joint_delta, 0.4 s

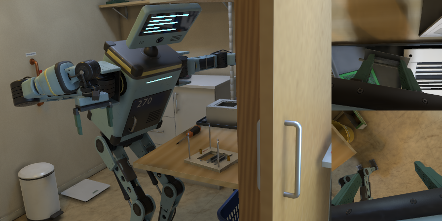R joints 108 104 -57 129 106 -104 39, 295 -467 172, 0 0 -100, -19 -98 0, 110. L joints 121 89 -90 70 -91 91 157, 388 715 63, -1 1 -100, -8 -100 -1, 49. Torso joints 356. Base. Camera 1343 -1168 542, -68 69 -26, 73 68 -7

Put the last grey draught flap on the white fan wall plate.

L495512549724513548436490 B500500500
